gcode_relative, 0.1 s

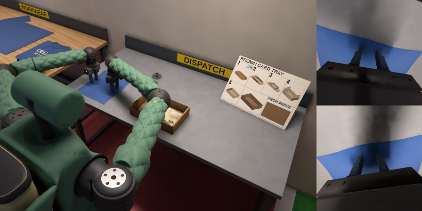R 774 395 14, 0 -1 -100, -100 -5 0, 38. L 763 578 15, -1 1 -100, 100 6 -1, 38. Base. Camera -215 -585 1054, 64 41 -65, 55 -83 2

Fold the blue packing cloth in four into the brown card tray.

T1 G91 G1 X-0.7 Y-0.1 Z-1.4
T2 G91 G1 X-0.2 Y-0.2 Z-1.2
